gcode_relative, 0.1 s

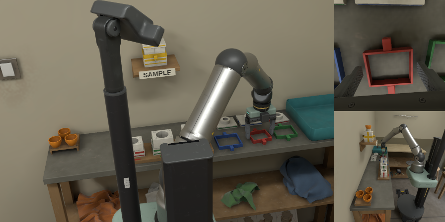R 442 -403 24, 0 0 -100, 9 -100 0, 94. Base. Camera -904 127 936, 87 -10 -49, -14 -99 -6

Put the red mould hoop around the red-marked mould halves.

G91 G1 X0.0 Y0.2 Z-2.0
